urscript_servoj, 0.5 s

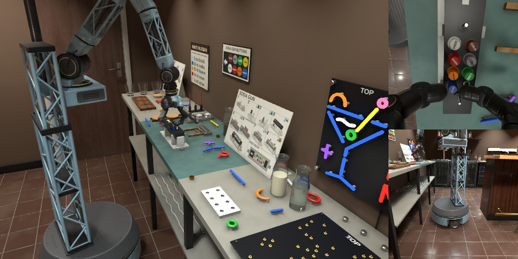R joints 41 35 -2 127 8 15 -37, 442 -347 1001, 4 -2 -100, 97 -23 5, 16, tips 0 -21 157, 30 124 157, 0 19 160, -30 124 158. Torso joints 680. Base. Camera -292 -1566 1554, 54 76 -37, 81 -58 0
servoj([0.7128, 0.6126, -0.0385, 2.2189, 0.1453, 0.2703, -0.6463])
rq_move(228)
set_thumb([0.000, -0.021, 0.157])
set_index([0.030, 0.124, 0.157])
set_middle([0.000, 0.019, 0.160])
set_ring([-0.030, 0.124, 0.158])
set_torso([0.680])
set_base([0.000, 0.000, 0.0000])

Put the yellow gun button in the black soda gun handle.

servoj([0.5675, 0.5335, -0.0387, 2.2728, 0.1211, 0.2994, -0.5872])
rq_move(222)
set_thumb([0.000, -0.023, 0.158])
set_index([0.030, 0.124, 0.158])
set_middle([0.000, 0.020, 0.160])
set_base([0.000, 0.000, 0.0003])
